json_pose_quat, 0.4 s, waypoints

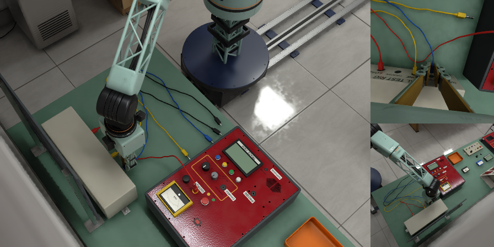R 938 487 60, 3 0 -100, 0 100 0, 12. Base. Camera 1180 1069 1356, -32 -39 -87, -78 63 1
{"arm": {"position": [0.938, 0.487, 0.060], "rotation": [0.016, -0.001, 1.000, 0.000], "gripper": 0.012}, "base": [0.000, 0.000, 0.000]}

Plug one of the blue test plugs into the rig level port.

{"arm": {"position": [0.948, 0.487, 0.060], "rotation": [0.017, -0.001, 1.000, 0.001], "gripper": 0.000}}
